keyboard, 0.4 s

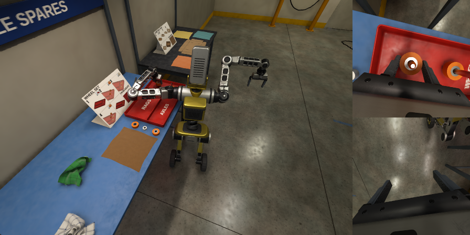R 697 863 1174, 0 100 0, -99 0 14, 110. L -175 949 1341, 16 90 40, 93 0 -37, 55. Base. Camera 1005, 0 74 68, 100 0 0

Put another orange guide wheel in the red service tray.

L> f10 x8
